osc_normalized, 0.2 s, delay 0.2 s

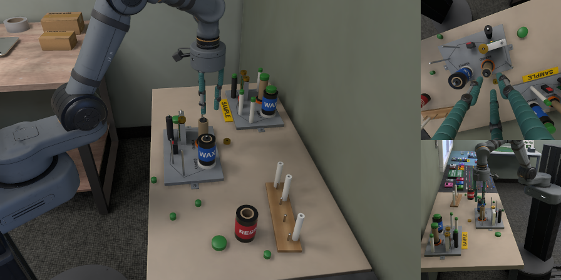R 586 -64 161, -1 0 -100, 16 99 0, 39. Base. Camera 11 -723 718, 52 58 -62, 75 -66 0

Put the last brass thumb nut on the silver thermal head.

[0.099, -0.074, -0.111, 0.011, 0.000, 0.232, 0.39, 0.000, 0.000, 0.000]
